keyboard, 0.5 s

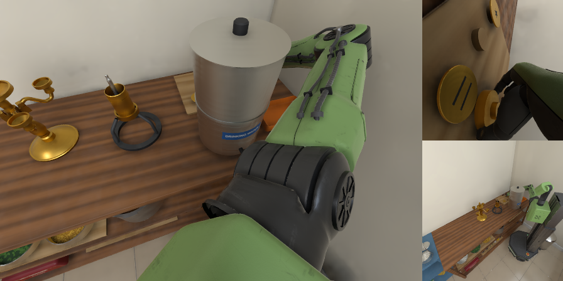R 85 504 700, -5 75 66, -100 0 -8, 41, tips 16 8 125, 16 85 126, 7 43 69, -10 40 61. Base. Camera 532, 0 83 56, 100 0 0

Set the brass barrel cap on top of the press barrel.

> r39 x15 index -1 0 -1 middle 0 0 -5 ring 0 1 -3
